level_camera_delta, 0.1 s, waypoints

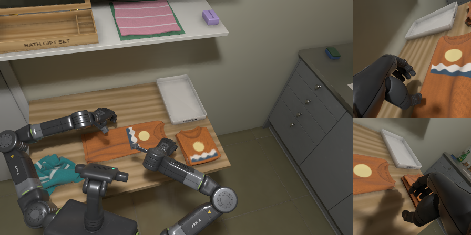R 41 1114 704, 5 97 23, 44 -23 87, 41, tips 15 19 124, 21 75 125, 4 75 125, -13 75 122, -28 78 110. L -226 1114 844, 10 98 16, -48 19 -86, 42, tips 14 -18 124, 21 -75 125, 4 -75 125, -13 -76 122, -28 -78 110. Base. Camera 1244, 7 77 63, 100 -9 0

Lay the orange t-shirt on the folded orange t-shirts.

R462502504498510503501t500499500i500501500m500501500r500501500l500500500 L509503516497514501501t500500500r500499500l500500500 B500500500
